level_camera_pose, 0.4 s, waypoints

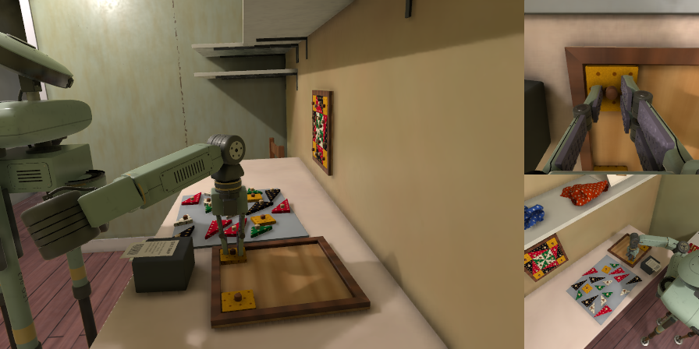R -90 386 791, 0 100 0, 99 0 14, 23. Base. Camera 426, -1 25 97, 100 4 0
R478596448500600500599500514023 B500500500

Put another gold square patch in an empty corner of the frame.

R478588453500600500599500514032
